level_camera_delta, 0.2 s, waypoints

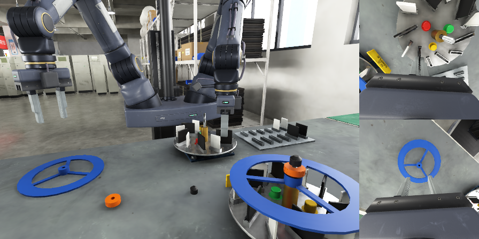R -341 124 499, 0 100 0, 59 0 80, 46. L 134 213 580, 0 100 0, 21 0 98, 3. Base. Camera 296, -1 28 96, 100 3 0

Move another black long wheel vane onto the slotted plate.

R500500500 L500506500500500500497
